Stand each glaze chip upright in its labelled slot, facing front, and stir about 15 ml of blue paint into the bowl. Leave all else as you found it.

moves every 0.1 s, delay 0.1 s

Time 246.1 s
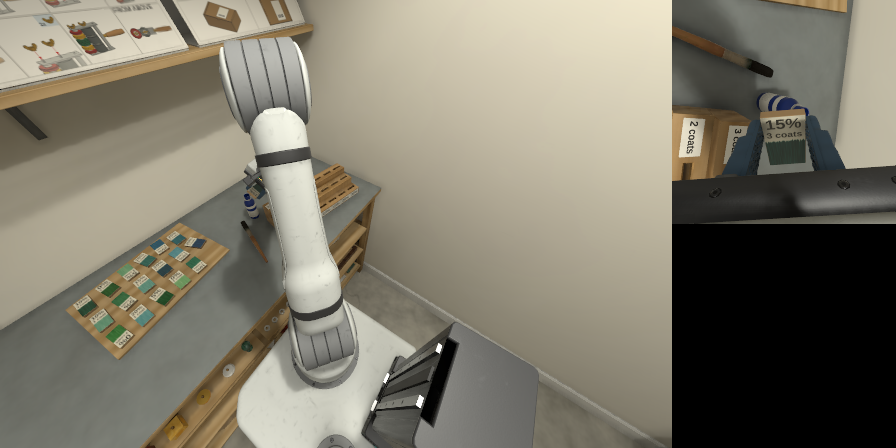C550 R427638404442580519433441544039e479528327

R550487546480540529500
R551488547481539531500
R552491547482538533500
R553494547483536534500
R553499548485534535500
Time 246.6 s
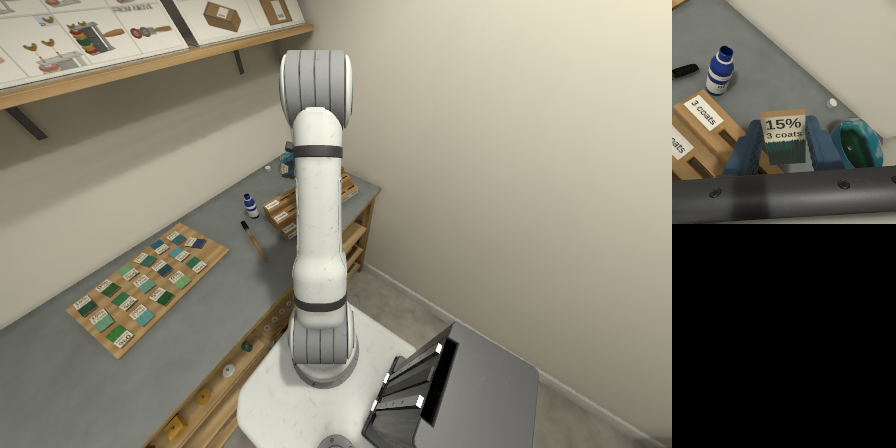C550 R452631427427554542513452587039e493533338

R551504547486531535500
R542512538489525530500
R531518528492517522500
R516522515496510512500
R506524506498504505500
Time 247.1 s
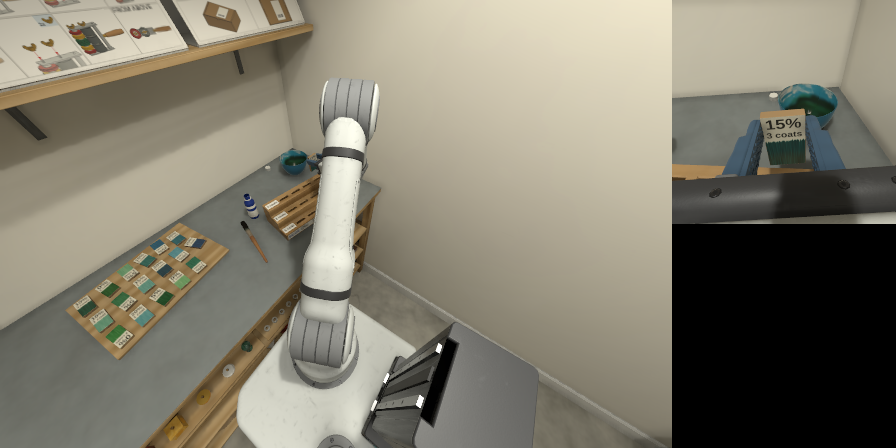C550 R476635448431528567569495572039e505546351

R500519501499501501500
R499512500
hold
hold
R500500500
